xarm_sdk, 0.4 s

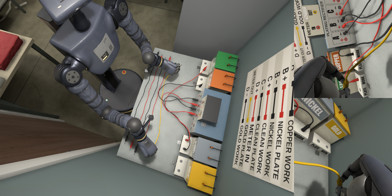R 595 -365 135, 13 -38 -92, 95 -23 23, 1, tips 15 36 124, 16 58 126, 6 45 63, -10 43 56, -22 42 51. L 506 175 139, 37 73 -57, -89 46 0, 0, tips 15 -37 124, 16 -60 126, 7 -45 63, -10 -43 56, -22 -42 51. Base. Camera 573 -275 975, -17 20 -97, 88 48 -5
right.set_servo_cartesian([594.6, -365.1, 135.5, 166.1, 19.5, 71.4])
right.set_gripper_position(5)
right.move_thumb(14.7, 36.1, 124.4)
right.move_index(15.7, 58.4, 125.7)
right.move_middle(6.2, 45.0, 62.6)
right.move_ring(-10.2, 42.5, 55.6)
right.move_little(-22.0, 41.5, 50.9)
left.set_servo_cartesian([505.9, 175.3, 138.6, 179.7, 55.4, -117.5])
left.set_gripper_position(3)
left.move_thumb(14.7, -37.1, 123.8)
left.move_index(15.6, -59.5, 125.6)
left.move_middle(6.9, -45.3, 62.8)
left.move_ring(-10.0, -43.5, 55.8)
left.move_little(-21.7, -41.5, 51.0)
base.move(0.0, 0.0, 0.0)

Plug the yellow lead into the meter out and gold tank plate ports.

right.set_servo_cartesian([614.1, -366.9, 166.1, 166.3, 5.6, 64.0])
right.set_gripper_position(0)
right.move_thumb(17.7, 50.1, 119.4)
right.move_index(18.7, 44.4, 120.7)
right.move_middle(6.1, 45.0, 62.6)
right.move_ring(-10.7, 42.0, 55.9)
right.move_little(-21.4, 41.1, 51.1)
left.set_servo_cartesian([524.3, 124.0, 172.2, 180.4, 55.0, -131.3])
left.move_thumb(15.9, -49.4, 119.6)
left.move_index(17.5, -45.6, 120.6)
left.move_middle(6.9, -45.4, 62.8)
left.move_ring(-10.3, -42.9, 55.9)
left.move_little(-21.0, -40.7, 51.7)
base.move(-0.1, 0.0, 0.0)
